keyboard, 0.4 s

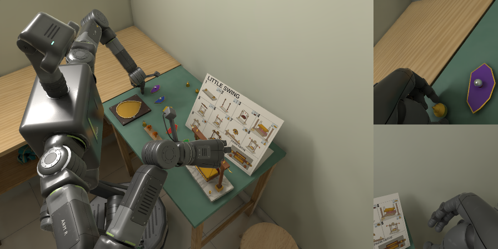R 81 677 464, 22 82 54, 98 -20 -9, 22, tips 15 28 125, 24 65 126, 7 65 125, -10 40 66, -22 39 60. L -258 1094 1155, 0 100 0, 26 0 -97, 16, tips 15 -25 125, 15 -70 125, 6 -44 74, -10 -41 66, -22 -40 60. Base. Camera 1110, 0 77 63, 100 0 0

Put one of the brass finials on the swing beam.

L> x9 thumb 0 -6 0 index 0 4 0
